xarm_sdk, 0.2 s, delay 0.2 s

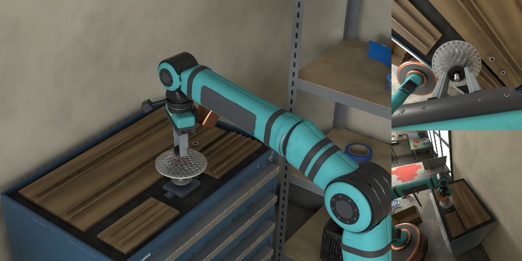R 644 -343 130, 0 -1 -100, 56 -83 1, 37. Camera 216 1048 1073, 23 -82 -52, -96 -26 -1
arm.set_servo_cartesian([644.4, -343.0, 130.1, 179.7, 0.1, 33.8])
arm.set_gripper_position(285)

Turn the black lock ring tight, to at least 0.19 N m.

arm.set_servo_cartesian([644.0, -342.5, 130.6, 179.8, 0.2, 0.7])
arm.set_gripper_position(210)
